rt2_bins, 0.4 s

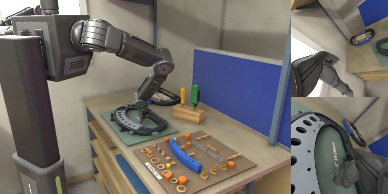R 484 -121 23, 0 0 -100, 93 37 0, 8, tips 14 25 90, 15 54 92, 5 36 62, -9 34 55, -18 33 50. L 383 402 488, 1 0 -100, -100 0 -1, 81, tips 13 10 103, 18 -89 104, 3 -90 105, -11 -90 102, -24 -88 86. Base. Camera -530 -805 609, 79 52 -33, 54 -84 -2

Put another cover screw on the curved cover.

0 128 128 128 128 128 254 232 128 128 128 128 128 128 128 128 128 128 128 128 128 128 128 128 128 128 128 128 128 0 128 128 128 128 128 128 128 128 128 128 128 128 128 128 128 128 128 128
